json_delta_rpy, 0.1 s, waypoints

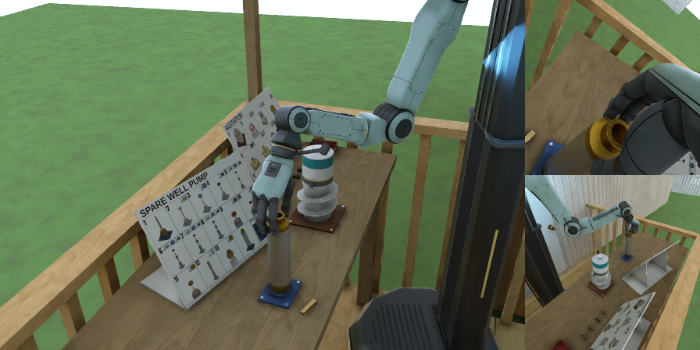R 539 377 241, 0 0 -100, 45 89 0, 50, tips 19 21 148, 31 90 150, 8 90 149, -13 49 77. Base. Camera 474 1443 994, 8 -86 -50, -100 -7 -4

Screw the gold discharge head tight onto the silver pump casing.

{"arm": {"position": {"x": -0.2, "y": 0.8, "z": 0.2}, "rotation": {"roll": 0.0, "pitch": 0.0, "yaw": -10.1}, "grip": 0.31, "thumb": {"thumb_x": 3.1, "thumb_y": 35.8, "thumb_z": -9.0}, "index": {"index_x": -2.0, "index_y": -19.9, "index_z": -4.0}, "middle": {"middle_x": -1.1, "middle_y": -17.9, "middle_z": -5.0}, "ring": {"ring_x": 0.0, "ring_y": 0.0, "ring_z": -2.3}}, "base": {"forward": 0.1, "left": 0.0, "turn_left": 0.0}}
